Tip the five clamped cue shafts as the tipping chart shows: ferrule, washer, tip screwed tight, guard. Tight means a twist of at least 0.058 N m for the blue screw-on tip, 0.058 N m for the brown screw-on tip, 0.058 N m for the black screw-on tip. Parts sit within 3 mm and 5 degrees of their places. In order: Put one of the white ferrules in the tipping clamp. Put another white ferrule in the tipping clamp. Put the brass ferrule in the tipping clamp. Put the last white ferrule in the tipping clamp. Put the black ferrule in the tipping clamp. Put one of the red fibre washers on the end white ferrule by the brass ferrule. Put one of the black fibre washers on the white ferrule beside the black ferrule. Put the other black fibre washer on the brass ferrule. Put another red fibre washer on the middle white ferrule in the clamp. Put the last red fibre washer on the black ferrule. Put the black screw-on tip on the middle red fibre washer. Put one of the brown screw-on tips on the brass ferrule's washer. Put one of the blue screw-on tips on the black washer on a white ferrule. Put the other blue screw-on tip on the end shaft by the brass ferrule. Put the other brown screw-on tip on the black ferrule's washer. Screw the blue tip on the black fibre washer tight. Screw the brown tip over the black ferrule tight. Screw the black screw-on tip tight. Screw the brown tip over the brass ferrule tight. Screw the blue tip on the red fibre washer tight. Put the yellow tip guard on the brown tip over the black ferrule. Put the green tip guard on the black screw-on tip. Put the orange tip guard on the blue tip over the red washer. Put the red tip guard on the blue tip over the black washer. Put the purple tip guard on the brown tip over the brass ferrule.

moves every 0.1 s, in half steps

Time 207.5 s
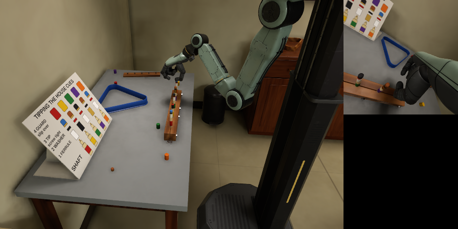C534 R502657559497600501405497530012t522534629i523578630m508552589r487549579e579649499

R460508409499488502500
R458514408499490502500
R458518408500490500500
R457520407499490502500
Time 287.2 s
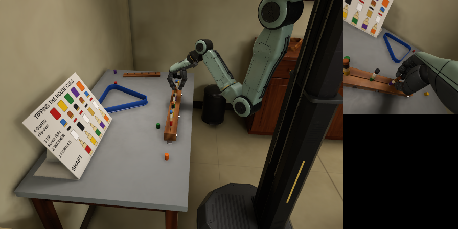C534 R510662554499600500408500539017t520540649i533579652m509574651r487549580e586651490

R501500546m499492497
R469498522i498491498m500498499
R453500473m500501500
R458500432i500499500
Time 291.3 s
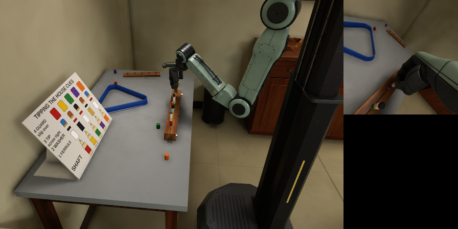C534 R505662553500600501479499598000t519542648i529557647m507567650r487552568e580651488

R500498503t500499500
R500498503500496500500i500501500
R500500500500468500500t500500499i500502500m500501499
R501500498498436499500m500501500
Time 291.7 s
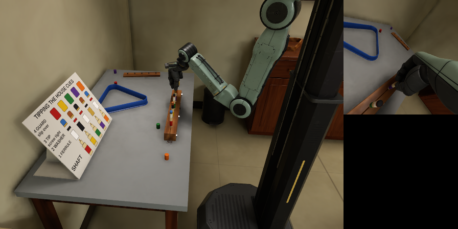C534 R505662553500600500463500593004t518540648i529559647m507568649r487552568e581651488

R502500497500424500500t501497499i500505500m500505500
R501498496500424500500i500505500m500504500
R501500496500424500500i500504500
R501500498499424502500t500500501i501504501m500502500r500499502
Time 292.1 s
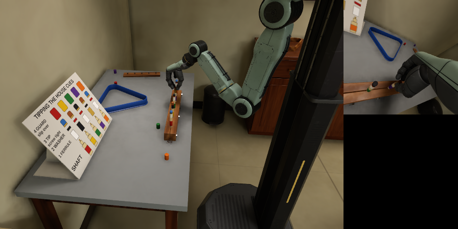C534 R505662553501600501418500557012t519537647i529564647m507572649r487552568e585651489

R503500500499440502500i501507502r500498506
R503500500499470502500i501508502r500499506
Rm501501501r500499507
R498500499500500500500i501504501r500499506
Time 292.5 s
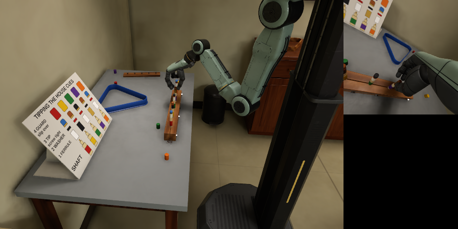C534 R506662553500600500408500540016t519538648i530572649m508574650r487550574e584651491

Rr500498505
R500500500
Rt500502501i500498501m500496500
Rt500504501i500496501m500494500
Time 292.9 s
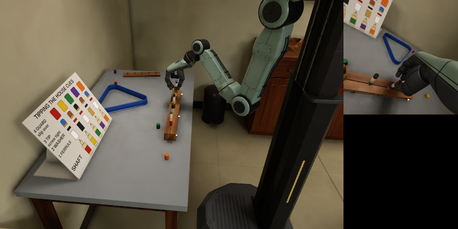C534 R506662553500600501408500540016t519538648i531573650m508573650r487548579e584651491

Rt500504500i500495500m500494499
Rt500506500i500493500m500494500
Rt500501500i500493500m500494500
Ri500494500m500500499
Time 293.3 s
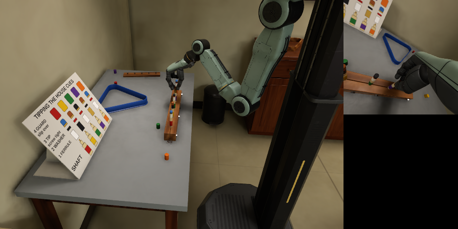C534 R506662553500600501408500540006t519540650i531565651m509567651r487548579e584651491

Rt501507498i499497499m500497498
Rt502517495i498495497m499493496r500501497
Rt503525491i498492496m499488495r500500496
Rt502525491i498493496m499487494
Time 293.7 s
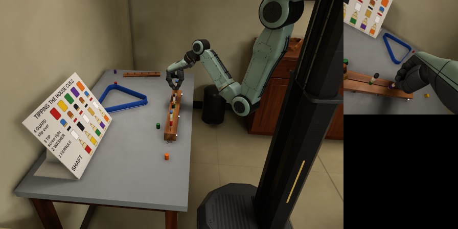C534 R506662552500600501408500540000t520544648i529558647m508568650r487549576e584651491

R497498500500508500500i499495498m499486494r500500497
R496498502500520500500m498485493r500500497
R496500502500536500500i500499500r500500497
R496500502500556500500r500501497
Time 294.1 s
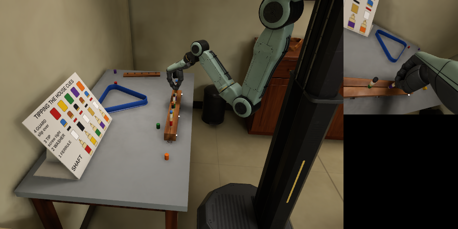C534 R506662553500600500418500558000t520545649i529556647m507567650r487548573e585651490

R496500505500570500500t501523491r500501497
R496500505502574501500
R496498505503574500500r500501497
R497500508501574498500
